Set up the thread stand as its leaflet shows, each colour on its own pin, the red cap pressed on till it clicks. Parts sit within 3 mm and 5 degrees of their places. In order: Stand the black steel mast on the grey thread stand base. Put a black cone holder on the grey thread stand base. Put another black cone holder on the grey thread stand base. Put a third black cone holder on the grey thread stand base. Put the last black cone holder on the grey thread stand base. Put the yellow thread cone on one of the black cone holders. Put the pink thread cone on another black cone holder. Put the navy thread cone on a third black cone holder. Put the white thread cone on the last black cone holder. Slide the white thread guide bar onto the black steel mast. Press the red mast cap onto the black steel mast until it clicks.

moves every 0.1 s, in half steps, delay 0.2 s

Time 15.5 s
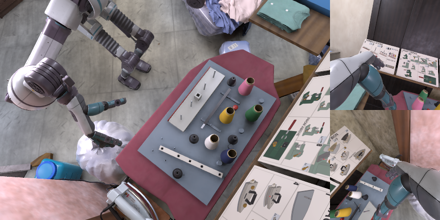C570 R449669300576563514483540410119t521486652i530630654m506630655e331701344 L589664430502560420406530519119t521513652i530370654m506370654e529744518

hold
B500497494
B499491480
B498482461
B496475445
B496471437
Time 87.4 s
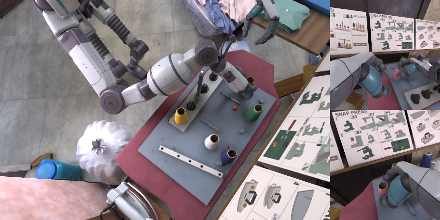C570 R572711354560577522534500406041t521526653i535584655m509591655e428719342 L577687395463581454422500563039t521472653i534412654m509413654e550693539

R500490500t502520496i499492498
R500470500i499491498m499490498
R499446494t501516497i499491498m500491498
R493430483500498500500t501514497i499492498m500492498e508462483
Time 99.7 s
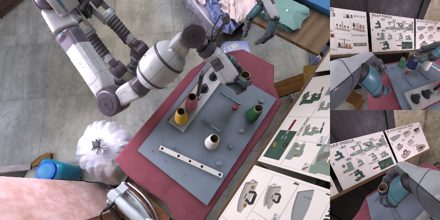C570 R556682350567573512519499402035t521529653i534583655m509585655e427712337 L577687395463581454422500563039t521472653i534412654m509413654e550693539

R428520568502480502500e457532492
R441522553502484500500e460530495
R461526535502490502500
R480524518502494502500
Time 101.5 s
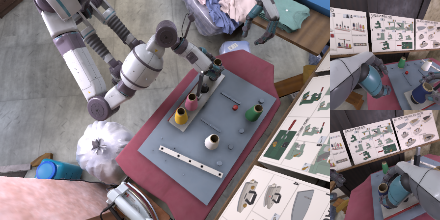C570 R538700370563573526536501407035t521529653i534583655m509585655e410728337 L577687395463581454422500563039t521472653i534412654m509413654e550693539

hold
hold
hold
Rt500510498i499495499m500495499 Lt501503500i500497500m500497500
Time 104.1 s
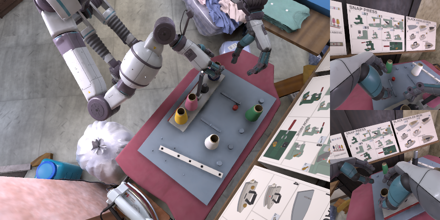C570 R535690372564573526536501407055t521520653i534595655m509596655e414723336 L564692359458578454425499566057t521481653i534403654m509403655e553699506

R402452498500498498500e456488472 L461516394496504502500
R401468463e427494466 L461514394496502502500
R407482436502496500500e403500464 L461514394496502502500
R415492418e389504464 L459514394496504502500
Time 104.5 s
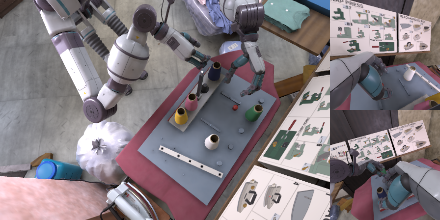C570 R516680372565572526537500407055t521520653i534595655m509596655e406720331 L556695338455576454428499569057t521481653i534403654m509403655e550701487

R421498409e378504469 L461516394496504502500
R424500407500498498500e373502477 L463516396496502502500
R426500407e371500483 L464512401496502502500
R426502407 L471512417498502502500
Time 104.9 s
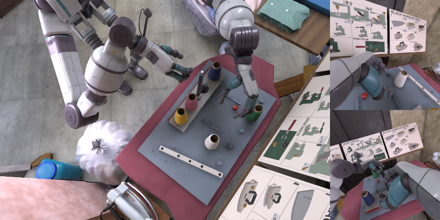C570 R500678355565571527538501408055t521520653i534595655m509596655e383721325 L547698316452575453430500571057t521481653i534403654m509403655e545702468

R430500404500500498500 L479508436
R438500398500498498500 L487506461498500500500
R449500395 L492504477
R459500390500498498500 L497502488
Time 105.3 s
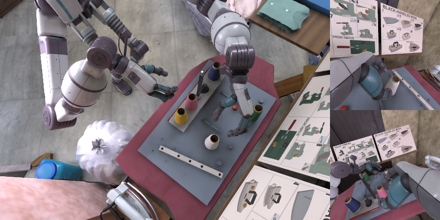C570 R486679336565570528539500408055t521520653i534595655m509596655e359720324 L542700303451574454431499572057t521481653i534403654m509403655e540701456

R470502387
R480502388500500498500 L500500498
R487500393
R492500409500500498500
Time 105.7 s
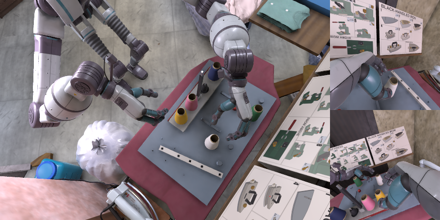C570 R479679314565570530541500409055t521520653i534595655m509596655e346718324 L542700301451574453431500572057t521481653i534403654m509403655e539701454

R496500433
R498500458
R498500476 L500500500
R499500488
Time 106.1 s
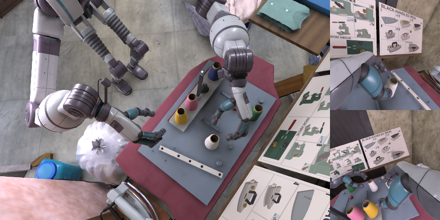C570 R478679299566569530541501409055t521520653i534595655m509596655e344716324 L542700301451574453431500572057t521481653i534403654m509403655e539701454

R501500494
R500500496
hold
hold
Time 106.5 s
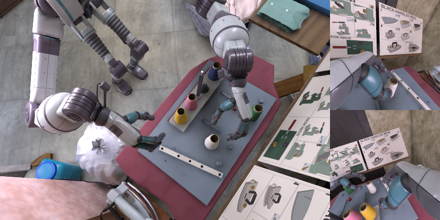C570 R478679297566569530541500409055t521520653i534595655m509596655e344716324 L542700301451574453431500572057t521481653i534403654m509403655e539701454

hold
L493514491
L484528481
L474542472
L473542470
L474540474
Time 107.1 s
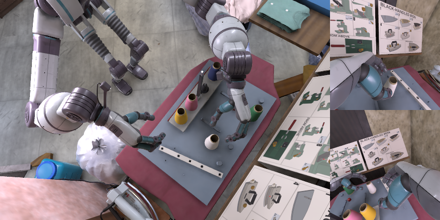C570 R478679297566569530541500409055t521520653i534595655m509596655e344716324 L540704299451574453431500572057t521481653i534403654m509403655e537703452

L480530480e489512489
L487534489500500502500e494510496
hold
hold
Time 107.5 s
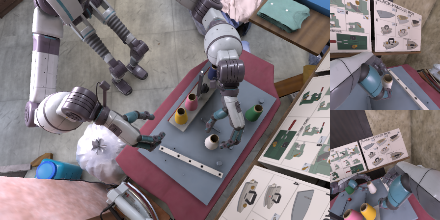C570 R477678299566569529541500409055t521520653i534595655m509596655e345716324 L535706295452573452431502572057t521481653i534403654m509403655e535704450

L507512493502500500500 B500500500
hold
hold
hold
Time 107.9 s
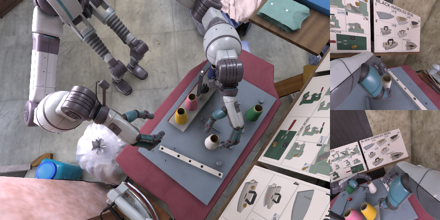C570 R477678298566569529541500409055t521520653i534595655m509596655e345717324 L536706295452573451431502572057t521481653i534403654m509403655e535704450

hold
L502500498500500500500
L504492500
L506488503
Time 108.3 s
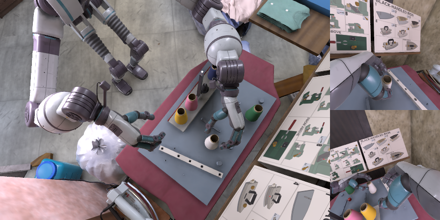C570 R478678298566569529541500409055t521520653i534595655m509596655e344716324 L536706294452573452431502572057t521481653i534403654m509403655e535704450

L503484506
hold
hold
hold
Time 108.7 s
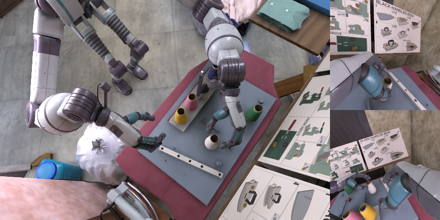C570 R478679297566569530541500409055t521520653i534595655m509596655e345716324 L537704295452573451431502572057t521481653i534403654m509403655e536703450

hold
R500502500 L500500498502504496500
L500502498507510493500
L498502496511516487500
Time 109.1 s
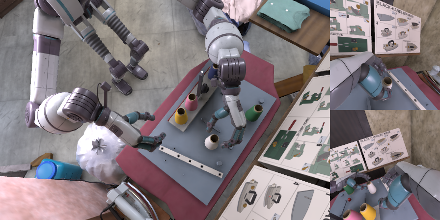C570 R478679297566569530541500409055t521520653i534595655m509596655e345716324 L537704295452573452431502572057t521481653i534403654m509403655e536702450

L499508494513520483500
L497508494516522481500
L497508492516524481500
L495510492516524481500
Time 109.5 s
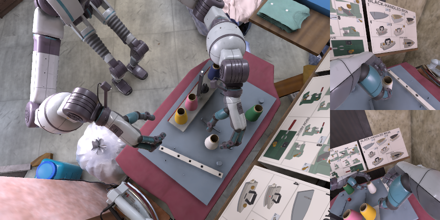C570 R478679298566569530541500409055t521520653i534595655m509596655e345716324 L537705295454581463440503580057t521481653i534403654m509403655e535696445

L495514492516520481500
L491522493509514487500
L489526493504506494500
L492524495
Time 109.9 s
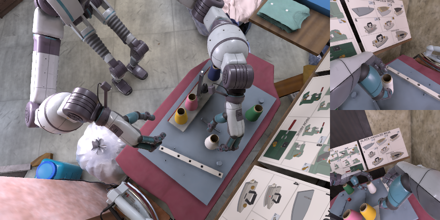C570 R478679297566569530541500409055t521520653i534595655m509596655e345716324 L536708294460589479453500588057t521481653i534403654m509403655e533690439

L496508498
hold
hold
hold
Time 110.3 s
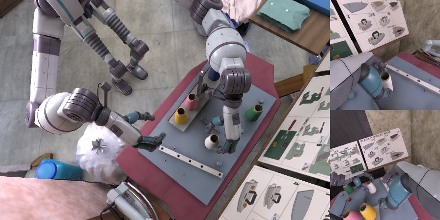C570 R478679297566569530541500409055t521520653i534595655m509596655e345716324 L535711293461590480454500589057t521481653i534403654m509403655e532692438

Lt500495500i500503500m500504500
Lt500494500i500504500m500505500
Lt500494500i500504500m500505500
Lt500496500i500504500m500505500
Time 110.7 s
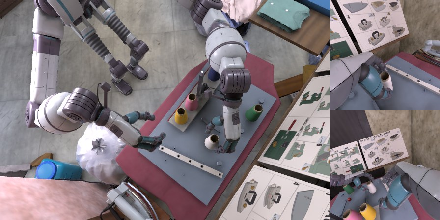C570 R478679297566569530541500409055t521520653i534595655m509596655e345716324 L535711293461590480454500589051t521477653i534405654m509406655e532692438

Lt500496500i500504500m500505500
Li500504500m500505500
Lt500496500i500504500m500505500
Lt500501500i500504500m500500499
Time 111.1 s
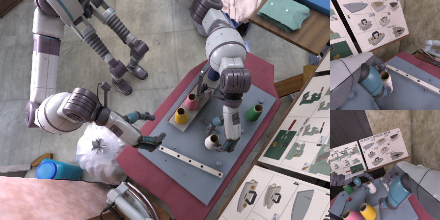C570 R478679298566569530541500409055t521520653i534595655m509596655e345716324 L535711293461590480454500589042t522473653i534410654m509412655e532692438

Li500504501
Li500504501m500499500
Li500505500
Lt500498499i500502499
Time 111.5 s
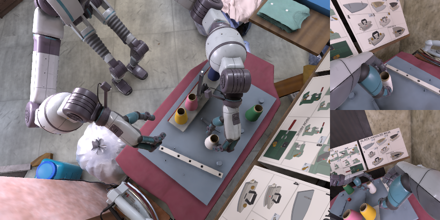C570 R478679298566569530541500409055t521520653i534595655m509596655e345716324 L535711293461590480454500589041t522474653i534414655m509412654e532692438

Lt500492499i500503499m500502499
Lt501489499i499504499m500504499
L500490500t501490499
L500474500t501490499i499506499m500504499
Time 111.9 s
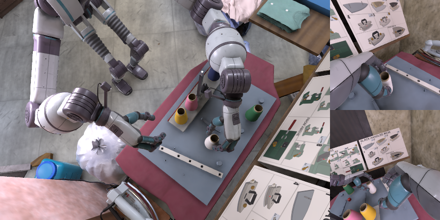C570 R478679298566569530541500409055t521520653i534595655m509596655e345716324 L535711293461590480454500589039t521472653i534415655m509412654e532692438

L504452504500498500500t501489497i499507498m500505498
L507438513500496500500t501487497i499508498m500506498e515466509
L517428534500490500500t501485497i499509498
L527424557500484500500t501483497i499509498m499507498
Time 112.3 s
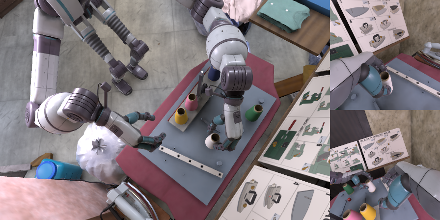C570 R478679297566569530541500409055t521520653i534595655m509596655e345716324 L535703294461590480453500588037t521472653i533416655m509413654e533688439

L534430577500480500500t502482496i499510498m499508498
L530438591500478500500
L519454602502476500500e548492590
L511468609502476500500
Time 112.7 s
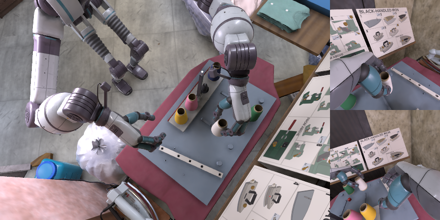C570 R478679298566569530541500409055t521520653i534595655m509596655e345717324 L541689308465590474442501581037t521471653i534416655m509413654e542684451

L498482612502478500500
L490494616502478502500
L480500613502478502500
L470502612502478502500e523510588
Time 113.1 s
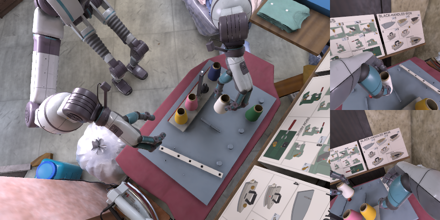C570 R478679298566569530541500409055t521520653i534595655m509596655e344717324 L542685329470590468429501570037t521471653i534416655m509413654e550686470

L457502601504478500500e518504576
L450504588504480500500e511502557
L452508566504486500500e505506537
L466516543504492502500e502508524
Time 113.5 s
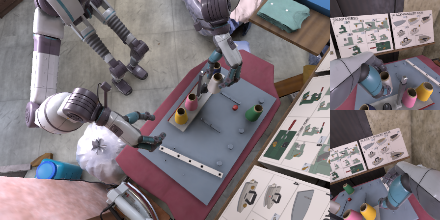C570 R478679298566569530541500409055t521520653i534595655m509596655e345716324 L535685350475590463418501558037t521471653i534416655m509413654e554688486

L482518521502496502500
L493518507
L498512502502500500500
L500506500
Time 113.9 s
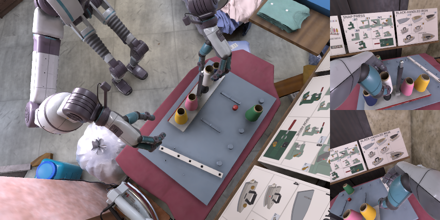C570 R478679298566569530541500409055t521520653i534595655m509596655e345716324 L530688356476590462416500554037t521471653i534416655m509413654e554690490

hold
hold
L500516500
L498532498500500498500
L498546498
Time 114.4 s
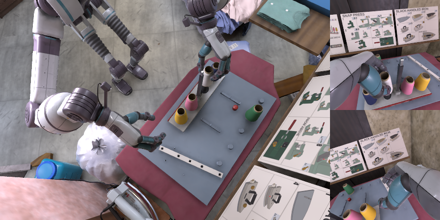C570 R478679298566569530541500409055t521520653i534595655m509596655e345716324 L530689356476590463416500554037t521471653i534416655m509413654e554691490

L498548498500500498500
L500552500e497522516
L500550500
L500542500
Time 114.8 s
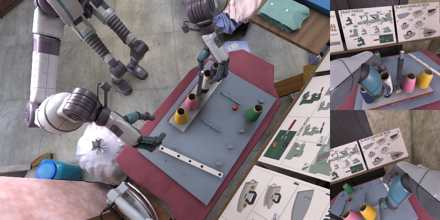C570 R478679297566569530541500409055t521520653i534595655m509596655e345716324 L530698355478590463416501554037t521471653i534416655m509413654e553696492

L500530500
L500516500
hold
hold
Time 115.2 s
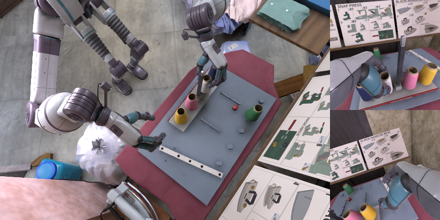C570 R478679297566569530541500409055t521520653i534595655m509596655e345716324 L530706355478590463416501554036t521471653i534416655m509413654e552699494

hold
R508510495499506506500t500504500i500496500m500496500 Lt501491499i499505499m500504499
R515520489499512512500t500507500i500493500m500492500 Lt499500500i500501500m500501500
R527530484500518520500t500510500i500490500m500489500 L500504500t500501500i500499500m500499500
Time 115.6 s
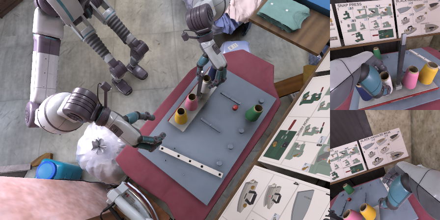C570 R478679297565570529540501408054t521521653i534594655m509595655e345716324 L530706355478590463416501554037t521471653i534416655m509413654e552699494

R534538481500524524500t500504500i500495500m500494500
R538544477500528528500t500504500i500495500m500495500 Lt500500499i500499500m500499500
R538546475499528530500t500503500 L500500500t500501500i500499500m500499500
R538546475499528532500t500499500i500499500 L503482506t500505500i500495500m500495500
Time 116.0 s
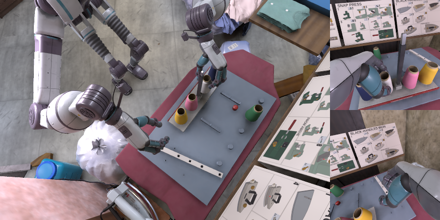C570 R484687293558579520525506403037t521528653i534586655m509586655e355713321 L530706355478590463416501554040t521473653i534414655m509411654e552699494

R540546477499530532500t500505499i500497499m500497499 L511460515t500508500i500488499m500491500
R540546477497530532500t500502500i500499500m500500499 L522438526t500506500i500491499m500493500e512466521
R540544477497530532500 L533434537498502502500t500503500i500495500m500498500e513462535
R538546477499530532500i500501500m500501500 L556446553496504504500e512472565
